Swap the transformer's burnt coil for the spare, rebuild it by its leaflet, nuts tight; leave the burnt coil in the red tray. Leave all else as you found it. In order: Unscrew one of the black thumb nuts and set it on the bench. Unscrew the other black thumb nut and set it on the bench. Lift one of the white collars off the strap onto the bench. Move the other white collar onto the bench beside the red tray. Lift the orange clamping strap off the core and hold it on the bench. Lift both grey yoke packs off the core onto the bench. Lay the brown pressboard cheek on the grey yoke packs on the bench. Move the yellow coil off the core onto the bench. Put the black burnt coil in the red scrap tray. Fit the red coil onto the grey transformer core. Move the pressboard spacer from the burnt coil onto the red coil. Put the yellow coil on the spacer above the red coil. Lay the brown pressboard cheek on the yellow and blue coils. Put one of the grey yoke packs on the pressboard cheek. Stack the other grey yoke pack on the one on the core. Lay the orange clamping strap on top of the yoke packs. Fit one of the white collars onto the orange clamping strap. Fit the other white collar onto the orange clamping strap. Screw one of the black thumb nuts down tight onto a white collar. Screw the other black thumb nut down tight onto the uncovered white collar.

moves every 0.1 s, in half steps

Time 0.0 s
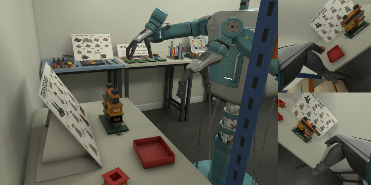C520 R506547514500600500409500459096t515488623i521606624m504606625e531525593 L551558416500600500591500540096t515512623i521394624m504394625e630543393

hold
B503498501
B510493505
B519485511
B529478516
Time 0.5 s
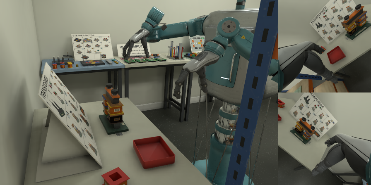C520 R500547513500600500410500457096t515488623i521606624m504606625e525525592 L547558416500600500591500543096t515512623i521394624m504394625e627543394

B537472520
B543467523
B548464526
B551463527
B552462528
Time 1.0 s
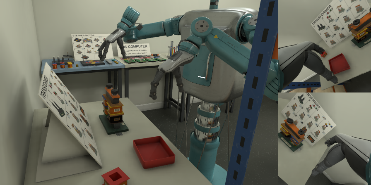C520 R470547506500600500414500449096t515488623i521606624m504606625e490525588 L526558414500600500586500551096t515512623i521394624m504394625e609543399

B551462527
B548465526
B542469523
B536473520
B528479516
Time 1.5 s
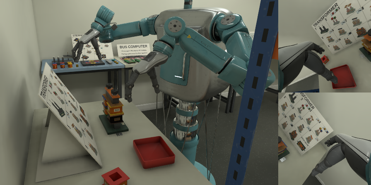C520 R443547497500600500419500442096t515488623i521606624m504606625e454525580 L507558410500600500581500558096t515512623i521394624m504394625e590543403

B519485511
B509493505
hold
hold
hold
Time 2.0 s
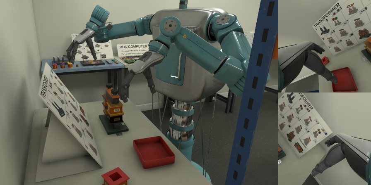C520 R439547495500600500420500440096t515488623i521606624m504606625e447525577 L505558409500600500580500559096t515512623i521394624m504394625e586543403

hold
hold
hold
R504500499500498500500 L500500502500502500500m500501500
R517504503500492500500t500506501i500494501m500494500 L494500511500510500500t500494501i500506501m500506500
R534506507500482500500t500511501i500489501m500488500 L487500522500522500500t500489501i500511501m500512500
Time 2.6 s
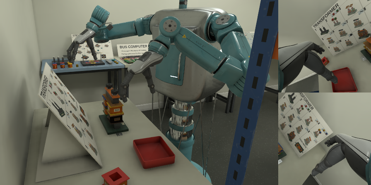C520 R440547495500600500421500439096t515489623i521604625m504605625e447525578 L504558410500600500582500557096t515511623i521396625m504395625e586543403

R550508508500474500500t500511501i500488501m500488500 L481500531500530500500t500489501i500512501m500512500
R560510509500468500500t500512500i500488500m500488500 L477502536500536500500t500488500i500512500m500512500
R564510510500466500500t500512500i500489500m500488500 L476502538500538500500t500488500i500511500m500512500
R564510510500466498500t500512500i500489500m500488500 L478502538500540500500t500488500i500511500m500512500
R562512510500468498500t500513500i500489500m500488500 L478502538500540500500t500488500i500511500m500512500
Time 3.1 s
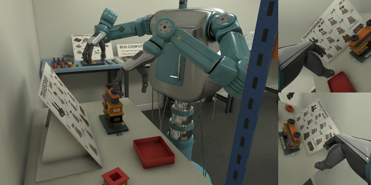C520 R455550498500600500441500419062t515508624i521585626m504585625e448527583 L498558419500600500596500529062t515492624i521415626m504415625e583543404

R556516509500470500500t500503500i500499500m500499500 L478502538500538502500t500497500i500501500m500501500
R537526506500480500500t501513499i500492499m500496499 L476500538502538502500t500487499i500508499m500503499
R517532503t500501500i500496500m500496500 L478500538500538500500t500499500i500504500m500504500
R504522499502498498500t500503500i500495500 L476502538500538500500t500497500i500505500m500505500
R500508500t500501500i500498500m500499500 L476502538500538500500t500499500m500500501
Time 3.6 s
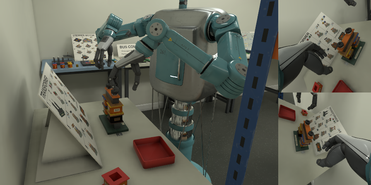C520 R464555499500600500453500412044t516518624i521576625m504577625e449530586 L492559429500600500600500494044t515483624i521424625m504423625e577544405

R500502500500500500500t501516497i500490498m500497499 L478502538500538500500t501485497i500509498m500503499
Rt500501500i501500500m500499500 L478502538500538500500t500499500i501500500m500502500
Ri500502500 L478502540500538500500i500498500m500502500
Rt499492501 L478502540502540500500
L478500538502540500500
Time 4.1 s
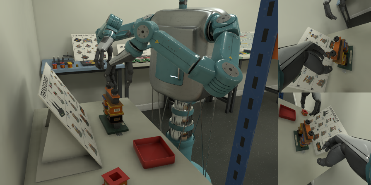C520 R464556499500600500453500412040t515520624i521574625m504576625e449530586 L486559439500600500591500459040t515480624i521425625m504425625e568544408

L478500538500538500500
L478502538500538500500
L477506536500536500500
L484518525500524502500
L494530511500510502500
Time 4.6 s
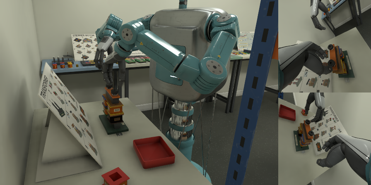C520 R464556499500600500453500412042t515518624i521575625m504576625e449530586 L481561448500600500574500433041t515481624i521425625m504425625e558543412

L500526502500502500500
L500510500
L498502500500500500500
L500500500
hold
hold
